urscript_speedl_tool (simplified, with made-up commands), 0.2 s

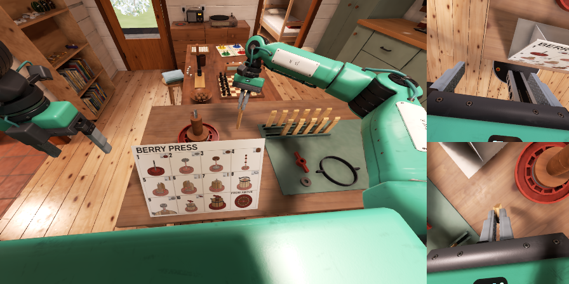R 121 384 491, -15 94 -31, -90 0 44, 7. L -320 281 196, 0 100 0, 100 0 9, 110. Base. Camera 617, 0 79 61, 100 0 0

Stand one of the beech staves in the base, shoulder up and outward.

right: speedl(in_tool([0.088, 0.220, 0.119, 0.32, 0.03, -0.94]), a=5)
right: rq_move(254)
left: speedl(in_tool([0.000, -0.002, 0.001, 0.00, 0.00, 0.00]), a=5)
left: rq_move(0)
set_base([0.000, 0.000, 0.00])
